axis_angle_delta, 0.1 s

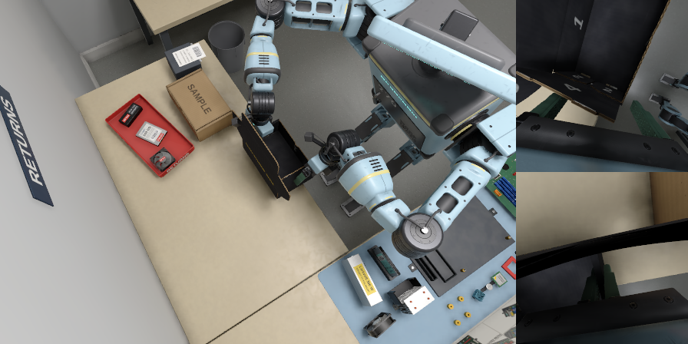R 518 -213 866, 10 -1 -99, 3 -100 1, 9. L 446 20 916, 33 -8 -94, -94 -14 -32, 108. Base. Camera 789 270 1958, -18 -31 -94, -87 50 0

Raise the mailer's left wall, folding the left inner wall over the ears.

right position: 0.0 0.0 0.0; rotation: -0.89 -0.33 0.31 0.7; gripper: 0.1
left position: 0.3 -1.9 -1.0; rotation: 0.52 -0.47 0.71 11.1
base: 0.0 0.0 0.0
